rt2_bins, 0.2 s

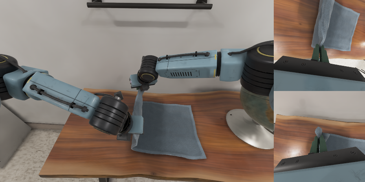R 561 25 920, 45 20 -87, 33 -94 -5, 5. L 321 34 924, 32 -21 -92, -7 -98 19, 5. Camera 102 6 1349, 71 5 -71, 7 -100 0

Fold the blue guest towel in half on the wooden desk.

0 129 90 134 122 141 115 255 128 90 133 116 126 124 253
